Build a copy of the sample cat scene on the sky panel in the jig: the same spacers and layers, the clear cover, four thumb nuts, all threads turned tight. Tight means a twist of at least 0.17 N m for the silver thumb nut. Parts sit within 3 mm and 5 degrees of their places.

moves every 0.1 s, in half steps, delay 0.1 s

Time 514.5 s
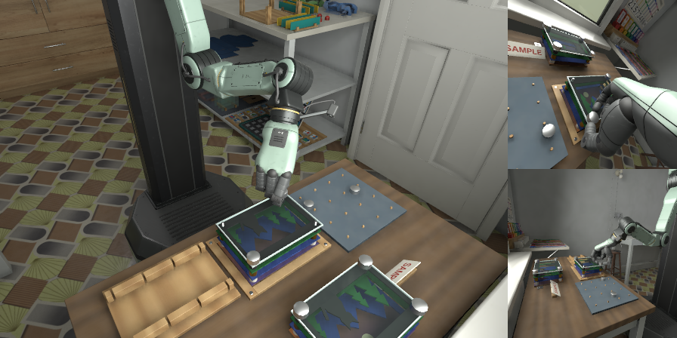C538 R516628390500600500469500405014t522533629i523580631m508553589r487548579e464590481

Ri501495500
Rt500499500i500499500
Rt500501498i500497498m500500499r500500499
Rt501505497i501494496m500500496r500500496
Rt501508497i502492496
Rm500500496r500500496
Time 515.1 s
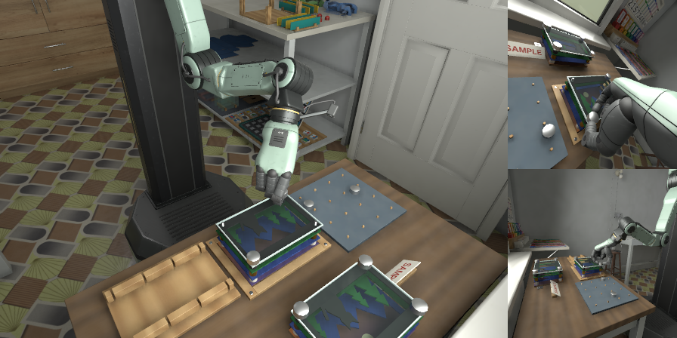C538 R516628390500600500469500405010t522535628i524576630m508553588r487548578e464590481

Rt500508497i501492497m500500496r500500497
Rm500500496r500500497
Rt501508497m500500496r500501497
Rm500500496r500501497
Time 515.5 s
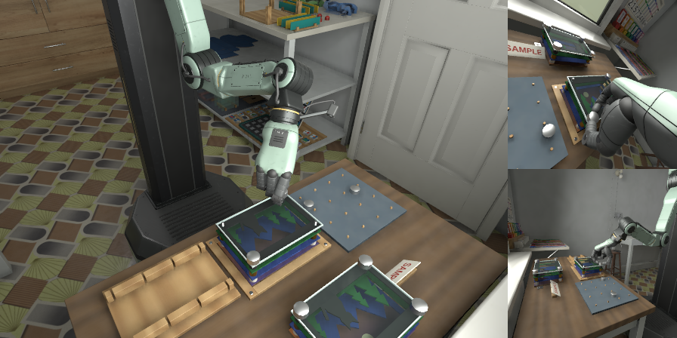C538 R516628390500600500469500405008t522536628i524575630m508553582r487548573e464590481

hold
Rm500500497r500501497
hold
Rm500501498r500501498
